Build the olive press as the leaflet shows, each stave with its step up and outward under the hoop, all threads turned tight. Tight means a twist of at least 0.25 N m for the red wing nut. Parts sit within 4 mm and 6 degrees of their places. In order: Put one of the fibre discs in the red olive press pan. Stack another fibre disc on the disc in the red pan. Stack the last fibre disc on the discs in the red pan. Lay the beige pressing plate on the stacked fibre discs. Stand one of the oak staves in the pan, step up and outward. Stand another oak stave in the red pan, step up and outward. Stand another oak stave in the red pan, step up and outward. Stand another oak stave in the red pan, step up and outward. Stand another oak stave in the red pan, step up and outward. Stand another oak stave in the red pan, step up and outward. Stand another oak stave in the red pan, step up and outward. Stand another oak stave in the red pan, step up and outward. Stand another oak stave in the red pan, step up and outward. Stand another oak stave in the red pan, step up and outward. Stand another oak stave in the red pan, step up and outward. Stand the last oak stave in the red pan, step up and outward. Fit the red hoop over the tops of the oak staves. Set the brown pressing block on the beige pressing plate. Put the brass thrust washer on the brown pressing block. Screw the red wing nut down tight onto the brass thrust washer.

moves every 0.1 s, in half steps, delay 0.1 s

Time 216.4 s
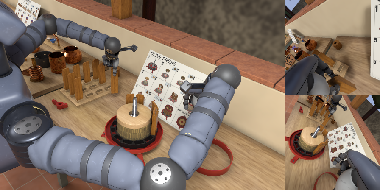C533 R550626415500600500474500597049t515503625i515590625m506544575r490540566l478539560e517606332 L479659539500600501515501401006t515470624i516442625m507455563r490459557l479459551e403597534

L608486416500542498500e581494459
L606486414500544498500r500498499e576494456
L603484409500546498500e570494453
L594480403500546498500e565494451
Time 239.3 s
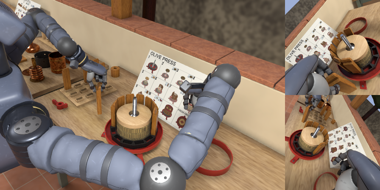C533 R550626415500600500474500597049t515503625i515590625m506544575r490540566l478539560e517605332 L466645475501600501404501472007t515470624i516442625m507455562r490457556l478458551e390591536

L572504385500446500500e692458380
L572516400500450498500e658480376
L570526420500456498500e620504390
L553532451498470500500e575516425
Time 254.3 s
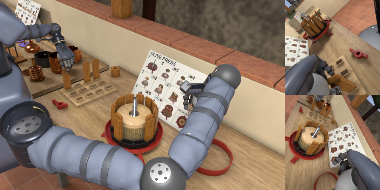C533 R550626415500600500474500597049t515503625i515590625m506544575r490540566l478539560e517605332 L407670562500600500434500575013t515474624i515435625m506456574r490459566l478461559e338613530

Lt500496500i500503500
Lt500499499i500503499
L500500500t500495498i501509497m500500499r500500498l501500499
L500486500t501490496i502513495m500500497r500500497l501499497
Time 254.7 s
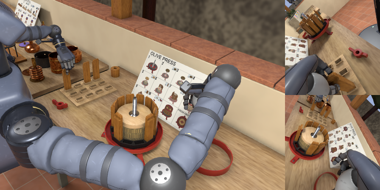C533 R550626415500600500474500597049t515503625i515590625m506544575r490540566l478539560e517605332 L407672562501600501434500575007t515470625i515439626m506456573r490459566l478461559e338613530

L500472500t501488497m500500497
L506464493t501487496i502512496m500500497r500500497l501500497
L519466482500496500500m500500497r500500497l500500498
L541468458500488500500m500500497l500500498
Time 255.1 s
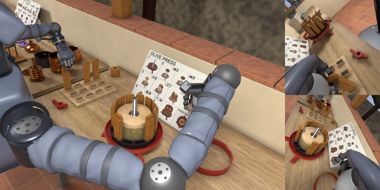C533 R550626415500600500474500597049t515503625i515590625m506544575r490540566l478539560e517605332 L408668562500600501434500575006t515470624i516442625m506456570r490459563l479460556e337613529

L560472434500482500500t501488497m500500497r500500497l500500498
L574474410500480500500
L582476394498480500500m500500497r499500497l500499498
L580478385498480500500
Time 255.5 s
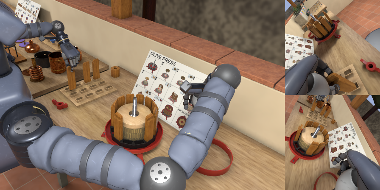C533 R550626415500600500474500597049t515503625i515590625m506544575r490540566l478539560e517605332 L419662549500600501426499568006t515469624i516441625m506456567r491460560l479460554e336612529

L577482382499480498500
Re500500502 L571486379499478498500m500499498r500499498l500499498e524500512
L568486376499478498500e537500519
L566484374500478498500e554502525
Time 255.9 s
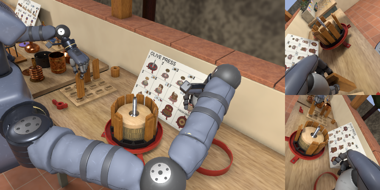C533 R550626415500600500474500597049t515503625i515590625m506544575r490540566l478539560e517605332 L436658523500600500417500556006t515469624i516441625m506456565r490459558l478459552e339612530

L564486373500478500500m500500499r500498499e573504531
L562484373498474500500
L562482373499470498500
L564480375499464498500
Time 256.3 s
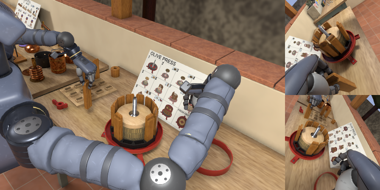C533 R550627415500600500474500597049t515503625i515590625m506544575r490540566l478539560e517606332 L449655496500600501409500541006t515469624i516441625m506455563r490458556l478459551e354613536

L569478378499458498500
L578474385499448498500e706478486
L586476395499440498500e718470454
L587488417499442498500e687476437
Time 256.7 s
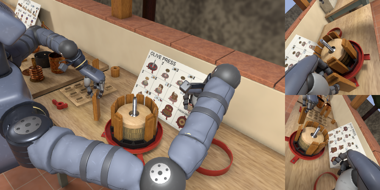C533 R550626415500600500474500597049t515503625i515590625m506544575r490540566l478539560e517606332 L464650471501600501401501512006t515469624i516441625m506455563r490457556l478459551e391611538

L579504444499450498500e639484434
Re498496500 L555518474500466500500e582500457
L530524495
L512518503
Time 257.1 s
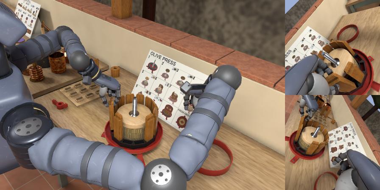C533 R550627414500600500474500597049t515503625i515590625m506544575r490540566l478539560e517606332 L480650458501600501403501477006t515469624i516441625m506455563r490457556l478459551e422608526

hold
hold
L499498498500498498500
hold
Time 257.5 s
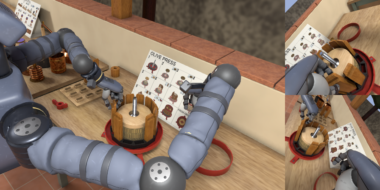C533 R550626415500600500474500597049t515503625i515590625m506544575r490540566l478539560e517605332 L482653458501600501403501476006t515469624i516441625m506455563r490457556l478459551e423610526

L500500502500500500500
L500500502
hold
hold
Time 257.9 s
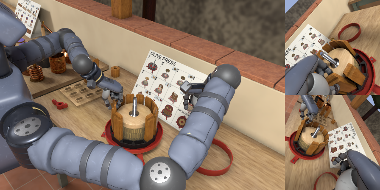C533 R550626415500600500474500597049t515503625i515590625m506544575r490540566l478539560e517605332 L482653458501600501403502475006t515469624i516441625m506455563r490457556l478459551e423610526

L499502498500496502500
L497504497500494502500
L497506497501496502500
L498506500
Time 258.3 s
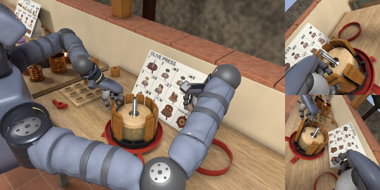C533 R550626415500600500474500597049t515503625i515590625m506544575r490540566l478539560e517605332 L482653458501600501404501473006t515469624i516441625m506455563r490457556l478459551e424610525

L500512500
L500516500
L500512500
hold
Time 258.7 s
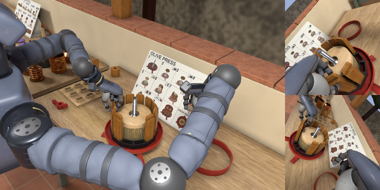C533 R550626415500600500474500597049t515503625i515590625m506544575r490540566l478539560e517605332 L481656458500600502404500473006t515469624i516441625m506455563r490457556l478459551e424611525

hold
L498500500
L498504500t501491497i501508497
L500518500t500497499i500503499
L500528500t500501500i500499500
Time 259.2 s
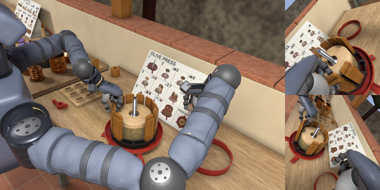C533 R550626415500600500474500597049t515503625i515590625m506544575r490540566l478539560e517605332 L481657458500600502404500473006t515469624i516441625m506455563r490457556l478459551e424612525

L500508500t500502500i500498500
L500476500t500503500i500497500
L498452501t500504500i499496500
L496444507500496500500t500511500i499487500m500501505r500502504l500501504e495462503
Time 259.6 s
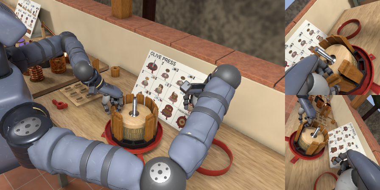C533 R550626415500600500474500597049t515503625i515590625m506544575r490540566l478539560e517605332 L481658458500600501404500473010t515472624i516439625m506455563r490457556l478459551e424613525

L488450534500484500500t500518500i499479500m500501504r500501504l500501503
L477462564500470500500i500481500m500501508r500502507l501502506
L463474596498456500500m500500506l500500503
L456482619500446500500m500500506r500500504l500500503
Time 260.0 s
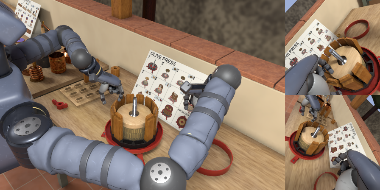C533 R550627414500600500474500597049t515503625i515590625m506544575r490540566l478539560e517605332 L479648465500600501408500462034t515488624i515420625m506456568r490459560l478460554e420606528

L451492630500442500500r500500502l500500502e411492537
L449500632500440500500r500500502
L447506631500440500500m500500501e405498527
L447510631502440500500r500500502l501500501e410486518
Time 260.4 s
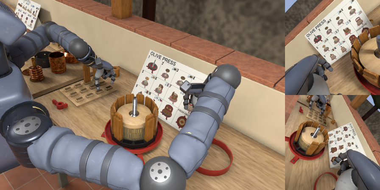C533 R550626415500600500474500597049t515503625i515590625m506544575r490540566l478539560e517605332 L469645491500600500431500428040t515491624i515416625m506456574r490459565l478460558e401606536

L447514631502440500500r500500501e415494513
L447516629500440500500e422508509
L445518629500440500500l500501501
L445520629502440500500
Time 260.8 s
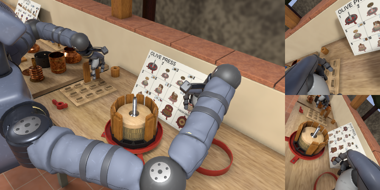C533 R550626415500600500474500597049t515503625i515590625m506544575r490540566l478539560e517604332 L458648519500600500469500405040t515491624i515416625m506456574r490460566l479460559e382605539

L445520629502440500500
L445520629502442500500
L445520629500442500500e470506497
L446518627500442500500e482500498
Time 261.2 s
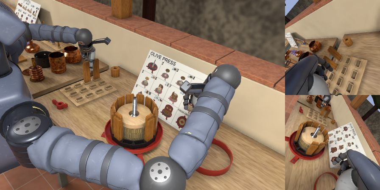C533 R550626415500600500474500597049t515503625i515590625m506544575r490540566l478539560e517605332 L446652547500600500513500401040t515491624i515416625m506456574r490460566l479461560e370609539

L448518626502442500500e498500500
L452518618502446500500
L463518596502456500500
L474518570502468500500
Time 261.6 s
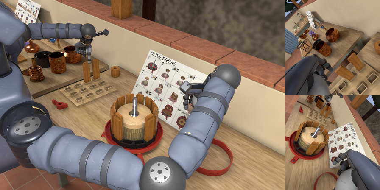C533 R550626415500600500474500597049t515503625i515590625m506544575r490540566l478539560e517605332 L434656574500600500552500415040t515491624i515416625m506456574r490460566l479461560e368609539

L487520538502482500500
L496520516
L501514502
hold
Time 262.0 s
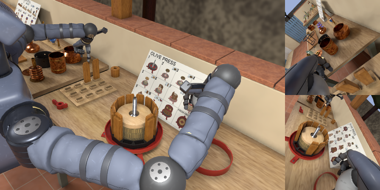C533 R550626415500600500474500597049t515503625i515590625m506544575r490540566l478539560e517605332 L431661584500600500565500424040t515491624i515416625m506456574r490460566l479461560e370611539

L500500498
hold
L500500500t500495500i500505500
L500510500t500488500i500512500
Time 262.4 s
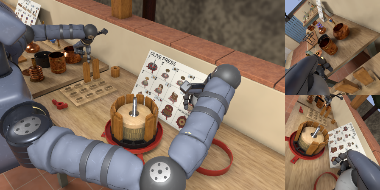C533 R550626415500600500474500597049t515503625i515590625m506544575r490540566l478539560e517605332 L431662584500600500565500424040t515491624i515416625m506456574r490460566l479461560e370611539

L500522500i500512500
L500536500t500490500i500512500
L500542500t500491500i500512500
L500538500t500492500i500511500
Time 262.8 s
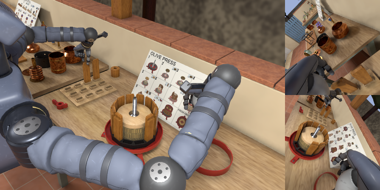C533 R550626415500600500474500597049t515503625i515590625m506544575r490540566l478539560e517605332 L431667584500600500565500424020t514479624i515430625m507456574r490460566l479461560e370613539

L500528500t501491500
L500516500t501490500i501505500
Lt500499499i500503499
Lt500496499i501508498m500500498r500500498l500499498
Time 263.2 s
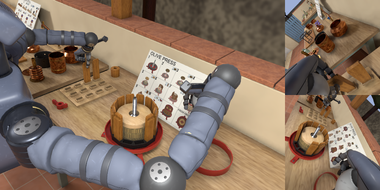C533 R550626415500600500474500597049t515503625i515590625m506544575r490540566l478539560e517605332 L431672584500600500565500424006t515469625i515438626m507456574r490460566l479461560e371615539

L500496500t501492497i502513496m500500497r500500497l501500497
L500484500t501489497m500500497l501499497
L500466498t501487496i502511496m500500497r500500497l501499497
L506444485500508500500m500500497r500500497e490478500
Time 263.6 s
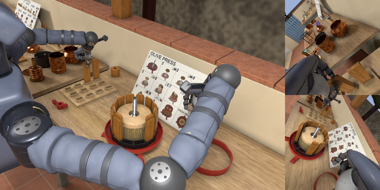C533 R550626415500600500474500597049t515503625i515590625m506544575r490540566l478539560e517605332 L431671584500600500565500424006t515470624i516442625m507456572r490460564l479461557e371615539

L515426469500520500500m500500497l500500498e487472501
L530420439500540500500m500500497r500500497l500500498e480474497
L543424411500558500500e478478497
L550430392500566500500m500500497r500499497l500499498e486476497
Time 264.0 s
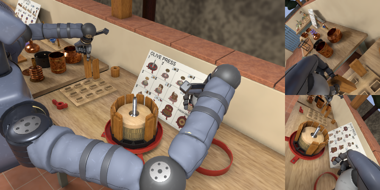C533 R550627415500600500474500597049t515503625i515590625m506544575r490540566l478539560e517604332 L435655575500600501547501412005t515469624i516441625m507456568r490460560l479460554e368610539

L553436385500570500500
L556442384498572501500m500500497r500499498l500499498
L556446382498572501500
L556446382498570500500m500499498r499499498
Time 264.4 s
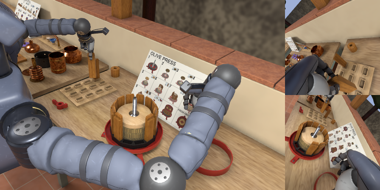C533 R550626415500600500474500597049t515503625i515590625m506544575r490540566l478539560e517605332 L445643553500600501504501400005t515469624i516441625m507456565r490459558l479459552e367606539

L557448380498570500500e531474501
L557452378498570500500e541472499
L557454378498572500500e548476499
L559456378498572500500e554474496
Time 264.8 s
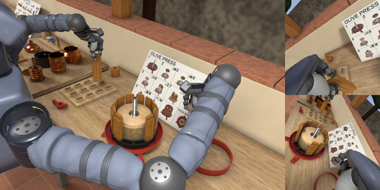C533 R550626415500600500474500597049t515503625i515590625m506544575r490540566l478539560e517605332 L458631524500600501448501414006t515469624i516441625m507455563r490458556l478459551e373601539

L559458376498572500500
L560462374498572500500
L562464375498574500500
L564468375498576500500e580484482
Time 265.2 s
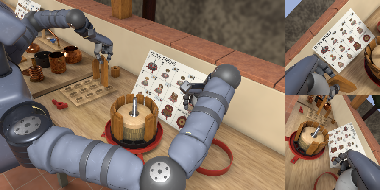C533 R550626415500600500474500597049t515503625i515590625m506544575r490540566l478539560e517605332 L469624502500600502415501447006t515469624i516441625m507455563r490458556l478459551e387595538

L566474376498578500500t502489497r500499500e583488478
L568480376496580499500e591498472
L570488375496584499500e599508463
L572500375498588500500
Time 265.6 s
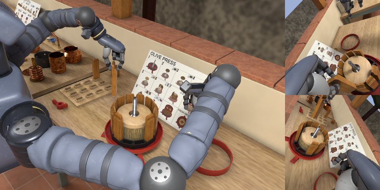C533 R550626415500600500474500597049t515503625i515590625m506544575r490540566l478539560e517604332 L484618472500600501400500509006t516469624i516441625m507455563r490457556l478459551e405593533

L574512377498590500500
L576534386496594499500
L575556396496596499500
L568584419496590499500
